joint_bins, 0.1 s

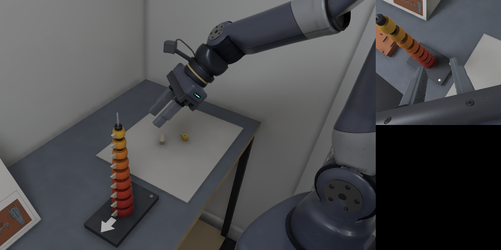R joints -11 15 108 51 47 88, 429 203 242, 21 63 -75, 94 -33 -2, 37. Torso joints 466. Base. Camera -69 516 661, 62 -51 -60, -58 -81 8

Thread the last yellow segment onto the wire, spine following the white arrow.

136 135 132 138 120 117 86 128 128 128 128
